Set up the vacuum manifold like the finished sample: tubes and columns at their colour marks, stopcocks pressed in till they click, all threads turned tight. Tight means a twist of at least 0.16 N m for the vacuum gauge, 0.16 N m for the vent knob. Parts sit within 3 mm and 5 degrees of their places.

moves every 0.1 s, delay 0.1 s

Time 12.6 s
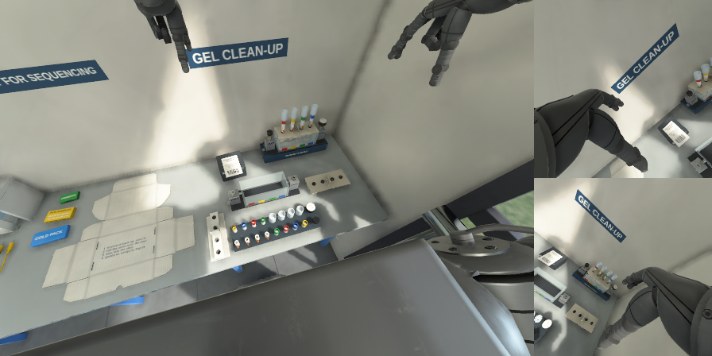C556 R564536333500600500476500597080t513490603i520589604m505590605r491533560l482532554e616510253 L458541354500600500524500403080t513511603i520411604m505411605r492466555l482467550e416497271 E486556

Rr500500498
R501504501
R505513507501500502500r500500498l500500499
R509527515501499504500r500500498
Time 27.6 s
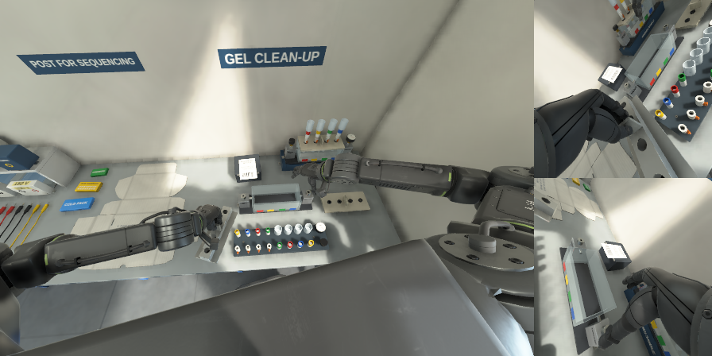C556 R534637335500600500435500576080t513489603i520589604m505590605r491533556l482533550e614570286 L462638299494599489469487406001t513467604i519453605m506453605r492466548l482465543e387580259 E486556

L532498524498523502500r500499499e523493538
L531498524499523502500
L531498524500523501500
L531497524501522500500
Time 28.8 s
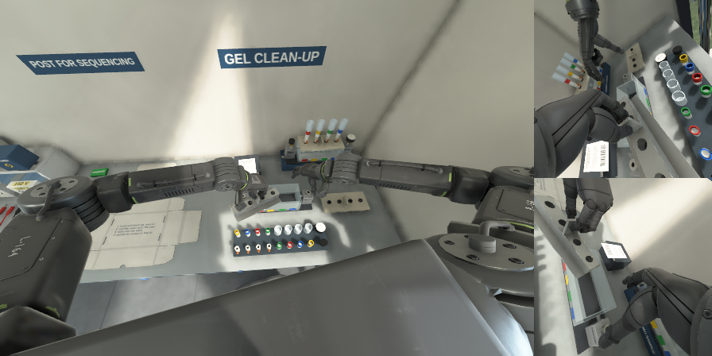C556 R534637335500600500435500576080t513489603i520589604m505590605r491533556l482533550e614570286 L493637324489599502411491454001t513467604i519453605m506453605r492465547l482465543e410575285 E486556

L526499521504521492500
L525500521504521491500
L525501520503520491500
L521504517503516493500
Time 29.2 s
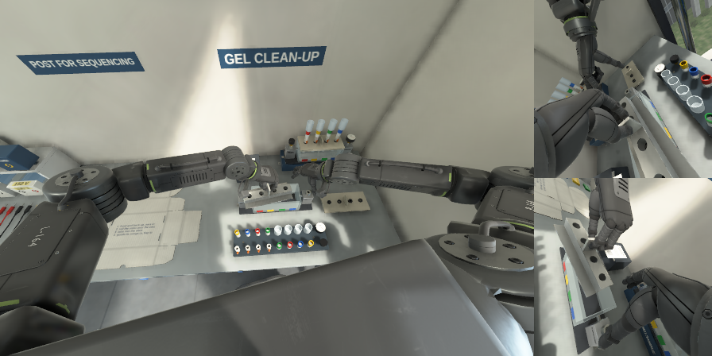C556 R534637335500600500435500576080t513489603i520589604m505590605r491533556l482533550e614570286 L504637333501600508402502481001t513467604i519453605m506453605r492465547l482465543e420575290 E486556

L517508513502511495500
L510510507
L504510502
L500506500
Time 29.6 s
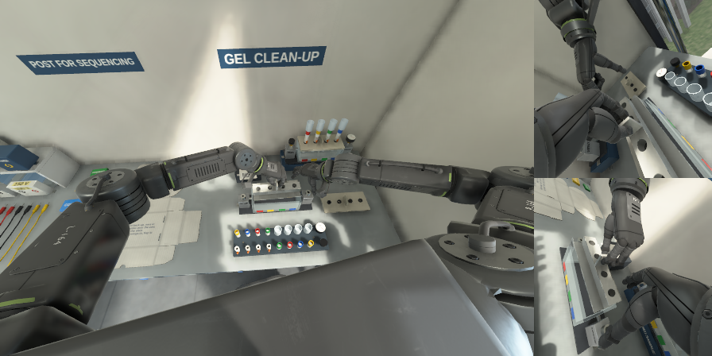C556 R534637335500600500435500576080t513489603i520589604m505590605r491533556l482533550e614570286 L510640337507599509401508493001t513467604i519453605m506453605r492465547l482465543e426580290 E486556

hold
hold
L500499498m499507496r499499500
hold
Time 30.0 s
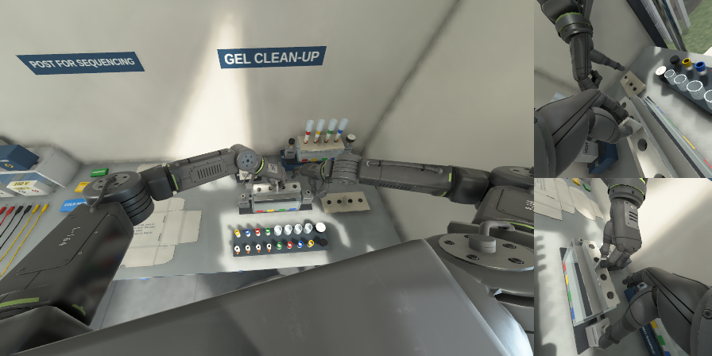C556 R534637335500600500435500576080t513489603i520589604m505590605r491533556l482533550e614570286 L510642338507599509401508493001t513467604i519453605m505453605r492465547l482465543e427580290 E486556

hold
L499500498501500499500
L498502498
L498504498502501499500
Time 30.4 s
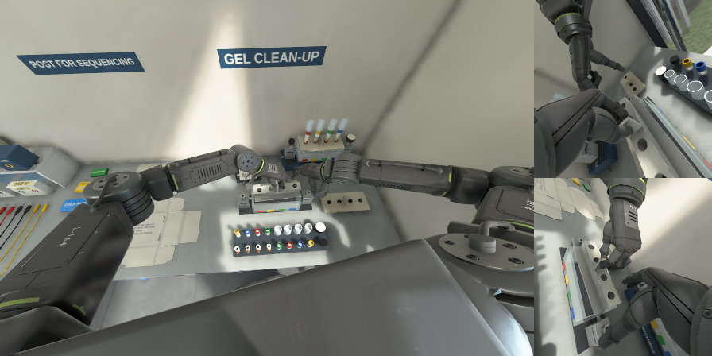C556 R534637335500600500435500576080t513489603i520589604m505590605r491533556l482533550e614570286 L510642337508599509401508494001t513467604i519453605m505453605r491464547l482465543e426581290 E486556

L498505498502502499500
L498506498502502499500
L499506498
L499506498t501487496
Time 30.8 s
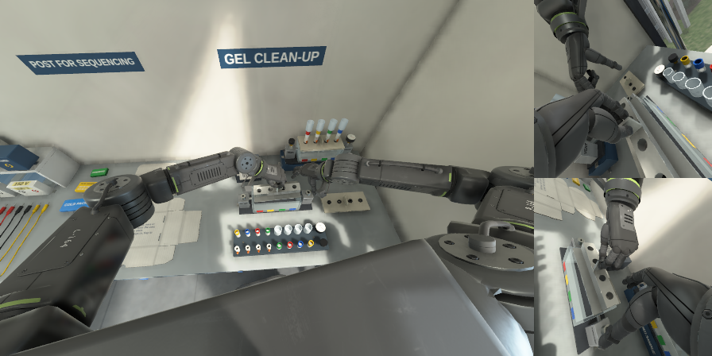C556 R534637335500600500435500576080t513489603i520589604m505590605r491533556l482533550e614570286 L509644337509599511401510496001t513467604i519453605m505453605r491464547l482465543e426583289 E486556

L499504496
L498503494
L497501493
L496502494
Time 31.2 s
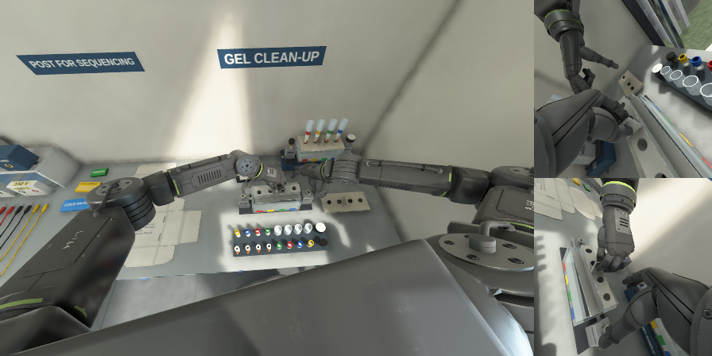C556 R534637335500600500435500576080t513489603i520589604m505590605r491533556l482533550e614570286 L509646336509599512401510496001t513467605i519453605m505453605r491464547l482465543e426584288 E486556

L496502496
L497504498
L499505499
L499506499
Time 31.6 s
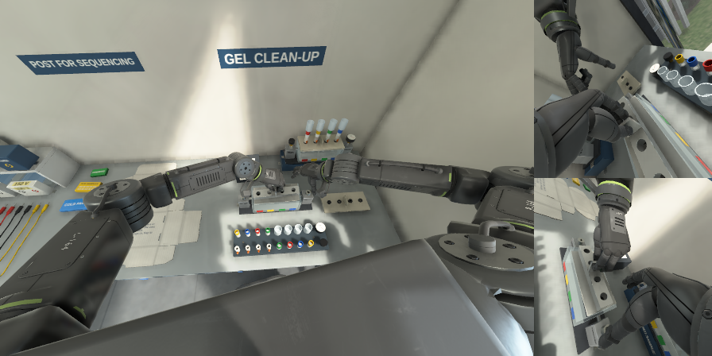C556 R534637335500600500435500576080t513489603i520589604m505590605r491533556l482533550e614570286 L508647335509599512401510496001t513467605i519453605m505453605r491464547l482465543e425584288 E486556

L500505500
L500505501498500500500
L501504502497500501500
L502504503495500502500
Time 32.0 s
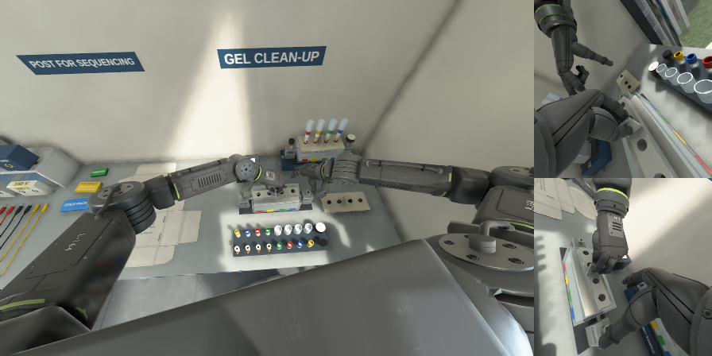C556 R534637335500600500435500576080t513489603i520589604m505590605r491533556l482533550e614570286 L508650336509599510401510496001t513467605i519453605m505453605r491464547l482465543e427586288 E486556

L502505503495500502500
L501505503495500502500
L501504502496500502500
L501504501
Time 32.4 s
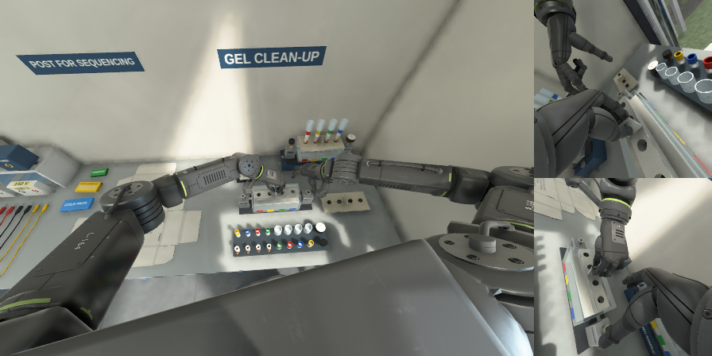C556 R534637335500600500435500576080t513489603i520589604m505590605r491533556l482533550e614570286 L509651337507600505400507495001t513467605i519453605m505453605r491464547l482465543e431586288 E486556

L500505500e507500502
L500506499
L499506499
L500506498
